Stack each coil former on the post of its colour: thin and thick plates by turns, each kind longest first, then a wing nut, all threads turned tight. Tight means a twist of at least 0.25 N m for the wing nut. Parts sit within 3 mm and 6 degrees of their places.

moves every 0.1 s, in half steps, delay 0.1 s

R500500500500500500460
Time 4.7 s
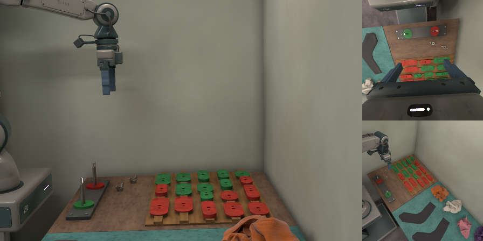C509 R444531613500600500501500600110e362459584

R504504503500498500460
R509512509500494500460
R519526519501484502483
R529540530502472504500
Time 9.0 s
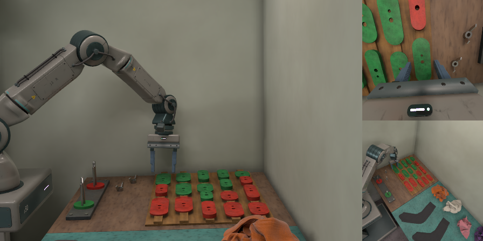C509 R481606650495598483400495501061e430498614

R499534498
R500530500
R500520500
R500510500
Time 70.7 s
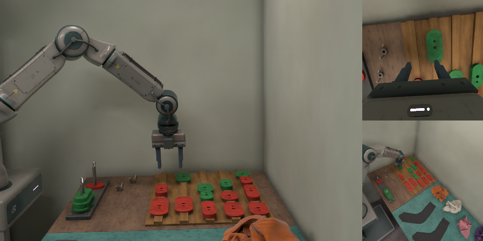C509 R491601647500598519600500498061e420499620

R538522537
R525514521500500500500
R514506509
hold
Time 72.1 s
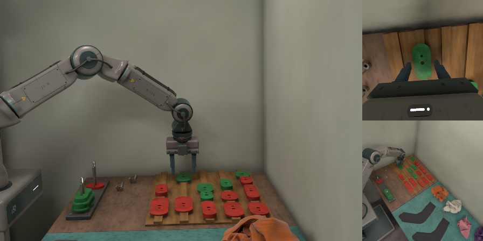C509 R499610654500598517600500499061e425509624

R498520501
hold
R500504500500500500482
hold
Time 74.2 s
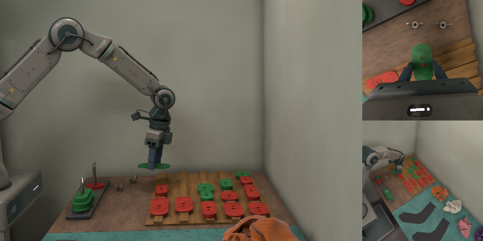C509 R472594626483599502510500599052e415485602

R459490449498394501500
R458490447498394501500
R458488447500394500500
R456488447500394500500
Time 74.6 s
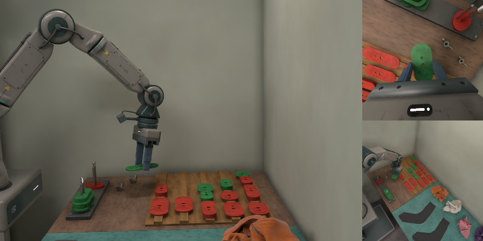C509 R463592615487599489438500579052e408479596

R454488443500396500500
R449486439500398500500
R442484429500410500500
R434482424500428500500
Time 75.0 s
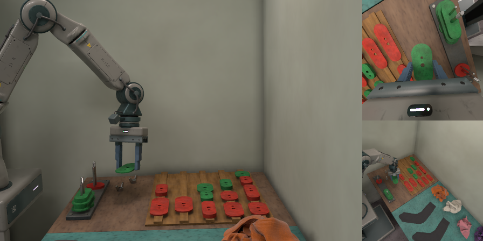C509 R453590603497599483402501519052e396470588

R437486429500460500500
R445490439
R461496457
R477498474499500503500
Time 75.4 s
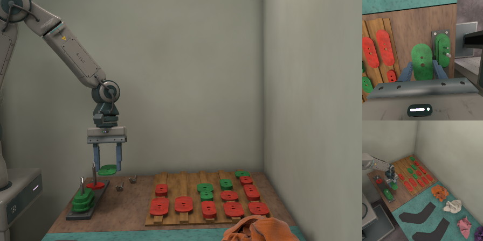C509 R441588590501599483400501501052e384465584

R489500488
hold
hold
hold
hold
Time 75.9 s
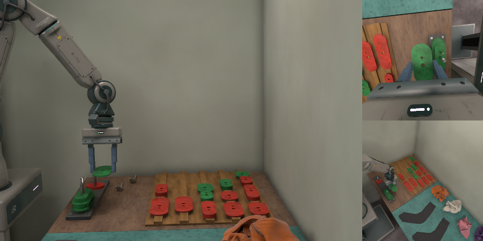C509 R440588589500598483400500501052e383464583

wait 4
R502500499
hold
hold
hold
R491500500
R482500500
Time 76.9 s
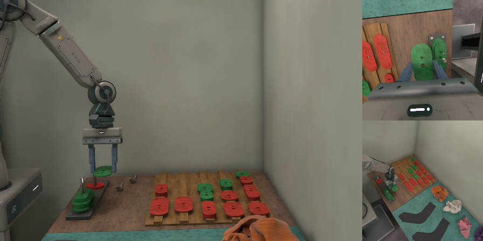C509 R440588589500598483400500501052e383464583

R466502500
R452506499
R443506499
R444506501
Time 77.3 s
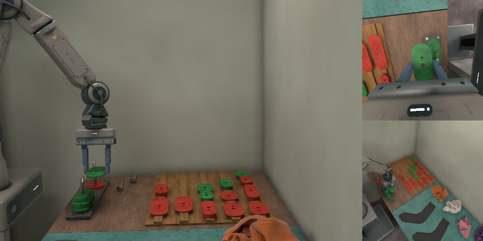C509 R432589589500598483400500501052e377463584

R457504500500500500500
R474504498
R488506499
R496510500
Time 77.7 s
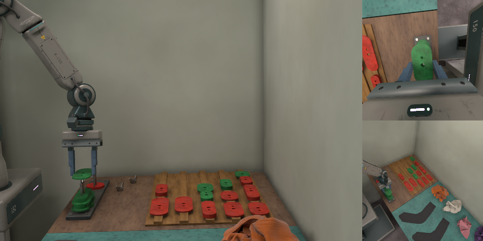C509 R424590589500598483400500501052e373462585

R500512500
R500512500
hold
hold
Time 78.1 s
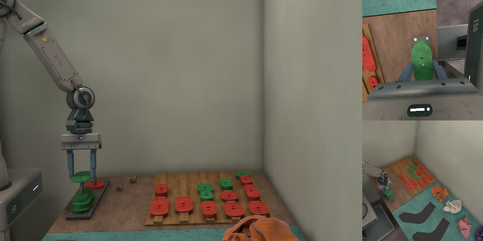C509 R424592589500598483400500501052e376462585

hold
R500506500
R500516500
R500530500
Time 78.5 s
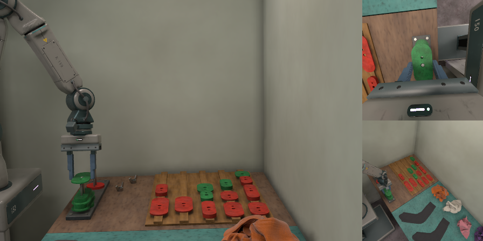C509 R424593589500598483400500501052e377463585

R500540500
R502542499
R502538499
R500528500
